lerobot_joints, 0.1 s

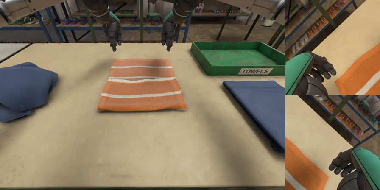R joints 124 22 -94 58 82 -66 32, 759 -104 100, 0 0 -100, 99 12 0, 43, tips 15 18 125, 21 76 126, 4 76 126, -12 77 122, -28 79 109. L joints 123 23 -90 59 80 -68 32, 755 109 101, 0 0 -100, -99 13 0, 43, tips 15 -18 125, 21 -76 125, 4 -76 125, -13 -77 122, -28 -78 109. Torso joints 98. Base. Head 0 24. Camera 240 0 304, 72 0 -69, 0 -100 0
{"right_j1.pos": 124.4, "right_j2.pos": 21.5, "right_j3.pos": -94.3, "right_j4.pos": 57.6, "right_j5.pos": 82.4, "right_j6.pos": -66.0, "right_j7.pos": 31.9, "right_grip.pos": 45, "right_thumb_x.pos": 15.3, "right_thumb_y.pos": 18.0, "right_thumb_z.pos": 124.7, "right_index_x.pos": 20.9, "right_index_y.pos": 76.0, "right_index_z.pos": 125.6, "right_middle_x.pos": 4.0, "right_middle_y.pos": 76.1, "right_middle_z.pos": 125.6, "right_ring_x.pos": -12.3, "right_ring_y.pos": 76.8, "right_ring_z.pos": 121.7, "right_little_x.pos": -27.7, "right_little_y.pos": 78.6, "right_little_z.pos": 109.3, "left_j1.pos": 122.6, "left_j2.pos": 22.8, "left_j3.pos": -90.5, "left_j4.pos": 59.0, "left_j5.pos": 79.6, "left_j6.pos": -68.0, "left_j7.pos": 31.6, "left_grip.pos": 45, "left_thumb_x.pos": 14.6, "left_thumb_y.pos": -18.1, "left_thumb_z.pos": 124.5, "left_index_x.pos": 21.1, "left_index_y.pos": -76.3, "left_index_z.pos": 125.3, "left_middle_x.pos": 4.1, "left_middle_y.pos": -76.4, "left_middle_z.pos": 125.2, "left_ring_x.pos": -12.8, "left_ring_y.pos": -76.6, "left_ring_z.pos": 121.5, "left_little_x.pos": -27.7, "left_little_y.pos": -78.5, "left_little_z.pos": 109.4, "t1.pos": 98.1, "forward.pos": 0.0, "left.pos": 0.0, "turn_left.pos": 0.0, "pan.pos": -0.1, "tilt.pos": 24.1}

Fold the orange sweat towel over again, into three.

{"right_j1.pos": 122.4, "right_j2.pos": 20.3, "right_j3.pos": -94.3, "right_j4.pos": 54.7, "right_j5.pos": 81.9, "right_j6.pos": -64.2, "right_j7.pos": 30.5, "right_grip.pos": 42, "right_thumb_x.pos": 15.3, "right_thumb_y.pos": 20.0, "right_thumb_z.pos": 124.7, "right_index_x.pos": 20.9, "right_index_y.pos": 75.1, "right_index_z.pos": 125.6, "right_middle_x.pos": 4.0, "right_middle_y.pos": 75.2, "right_middle_z.pos": 125.6, "right_ring_x.pos": -12.3, "right_ring_y.pos": 74.8, "right_ring_z.pos": 121.7, "right_little_x.pos": -27.7, "right_little_y.pos": 76.6, "right_little_z.pos": 109.3, "left_j1.pos": 120.8, "left_j2.pos": 21.4, "left_j3.pos": -90.5, "left_j4.pos": 56.1, "left_j5.pos": 79.0, "left_j6.pos": -66.3, "left_j7.pos": 30.2, "left_grip.pos": 41, "left_thumb_x.pos": 14.6, "left_thumb_y.pos": -20.1, "left_thumb_z.pos": 124.5, "left_index_x.pos": 21.2, "left_index_y.pos": -73.3, "left_index_z.pos": 125.3, "left_middle_x.pos": 4.1, "left_middle_y.pos": -73.4, "left_middle_z.pos": 125.2, "left_ring_x.pos": -12.8, "left_ring_y.pos": -74.6, "left_ring_z.pos": 121.5, "left_little_x.pos": -27.7, "left_little_y.pos": -76.5, "left_little_z.pos": 109.4, "t1.pos": 98.0, "forward.pos": -0.2, "left.pos": 0.0, "turn_left.pos": 0.0, "pan.pos": -0.2, "tilt.pos": 24.1}
